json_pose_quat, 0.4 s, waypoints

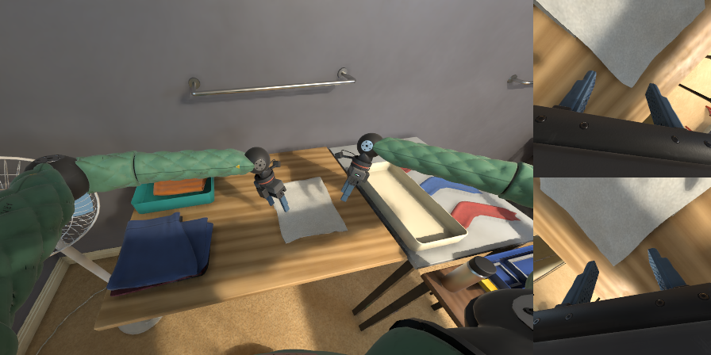R 603 -436 896, -22 33 -92, 77 -52 -37, 70. L 603 -164 894, -23 -33 -92, -78 -51 37, 70. Base. Camera 144 -23 1494, 71 -15 -69, -21 -98 0
{"right": {"position": [0.603, -0.436, 0.896], "rotation": [0.201, -0.870, -0.449, 0.021], "gripper": 0.070}, "left": {"position": [0.603, -0.164, 0.894], "rotation": [0.202, 0.868, -0.453, -0.026], "gripper": 0.070}, "base": [0.000, 0.000, 0.000]}

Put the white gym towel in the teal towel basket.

{"right": {"position": [0.636, -0.419, 0.872], "rotation": [0.073, -0.787, -0.612, 0.000]}, "left": {"position": [0.636, -0.185, 0.871], "rotation": [0.074, 0.785, -0.615, -0.005]}}
